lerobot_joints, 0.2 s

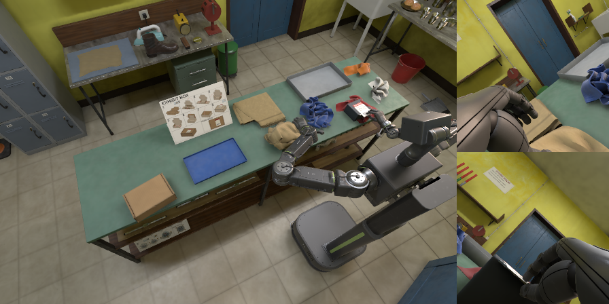R joints 13 83 -62 107 -76 -53 152, 485 -410 897, 82 1 -57, 57 1 82, 3, tips 13 33 105, 18 48 106, 3 49 106, -10 46 102, -23 44 91. L joints 79 55 -90 123 25 -54 82, 545 119 998, 33 -23 -91, -92 15 -37, 44, tips 13 -11 104, 18 -67 105, 4 -68 105, -10 -69 102, -23 -70 92. Torso joints 727. Base. Camera -107 884 2177, 48 -22 -85, -43 -90 -1
{"right_j1.pos": 13.3, "right_j2.pos": 82.9, "right_j3.pos": -62.3, "right_j4.pos": 106.6, "right_j5.pos": -76.3, "right_j6.pos": -53.2, "right_j7.pos": 151.6, "right_grip.pos": 4, "right_thumb_x.pos": 12.6, "right_thumb_y.pos": 32.5, "right_thumb_z.pos": 104.8, "right_index_x.pos": 17.8, "right_index_y.pos": 48.4, "right_index_z.pos": 105.6, "right_middle_x.pos": 3.3, "right_middle_y.pos": 48.5, "right_middle_z.pos": 105.8, "right_ring_x.pos": -10.3, "right_ring_y.pos": 45.8, "right_ring_z.pos": 102.2, "right_little_x.pos": -23.2, "right_little_y.pos": 43.5, "right_little_z.pos": 91.3, "left_j1.pos": 79.1, "left_j2.pos": 55.1, "left_j3.pos": -90.2, "left_j4.pos": 123.3, "left_j5.pos": 24.6, "left_j6.pos": -54.0, "left_j7.pos": 82.0, "left_grip.pos": 54, "left_thumb_x.pos": 12.8, "left_thumb_y.pos": -11.3, "left_thumb_z.pos": 104.4, "left_index_x.pos": 17.9, "left_index_y.pos": -67.3, "left_index_z.pos": 105.3, "left_middle_x.pos": 3.6, "left_middle_y.pos": -67.8, "left_middle_z.pos": 105.1, "left_ring_x.pos": -10.1, "left_ring_y.pos": -68.7, "left_ring_z.pos": 102.0, "left_little_x.pos": -22.9, "left_little_y.pos": -69.7, "left_little_z.pos": 91.6, "t1.pos": 726.9, "forward.pos": 0.0, "left.pos": 0.0, "turn_left.pos": 0.0}

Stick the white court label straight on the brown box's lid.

{"right_j1.pos": 13.3, "right_j2.pos": 83.0, "right_j3.pos": -62.3, "right_j4.pos": 106.6, "right_j5.pos": -76.3, "right_j6.pos": -53.0, "right_j7.pos": 151.7, "right_grip.pos": 0, "right_thumb_x.pos": 13.7, "right_thumb_y.pos": 41.5, "right_thumb_z.pos": 100.8, "right_index_x.pos": 17.5, "right_index_y.pos": 39.9, "right_index_z.pos": 102.7, "right_middle_x.pos": 3.3, "right_middle_y.pos": 44.4, "right_middle_z.pos": 104.3, "right_ring_x.pos": -10.3, "right_ring_y.pos": 44.3, "right_ring_z.pos": 101.8, "right_little_x.pos": -23.1, "right_little_y.pos": 43.4, "right_little_z.pos": 91.2, "left_j1.pos": 79.1, "left_j2.pos": 55.1, "left_j3.pos": -90.3, "left_j4.pos": 123.2, "left_j5.pos": 24.7, "left_j6.pos": -54.0, "left_j7.pos": 82.0, "left_grip.pos": 54, "left_thumb_x.pos": 12.9, "left_thumb_y.pos": -11.0, "left_thumb_z.pos": 104.4, "left_index_x.pos": 17.8, "left_index_y.pos": -67.0, "left_index_z.pos": 105.4, "left_middle_x.pos": 3.6, "left_middle_y.pos": -67.0, "left_middle_z.pos": 104.6, "left_ring_x.pos": -10.2, "left_ring_y.pos": -69.2, "left_ring_z.pos": 102.0, "left_little_x.pos": -23.0, "left_little_y.pos": -70.5, "left_little_z.pos": 91.5, "t1.pos": 726.8, "forward.pos": 0.0, "left.pos": -0.1, "turn_left.pos": 0.0}
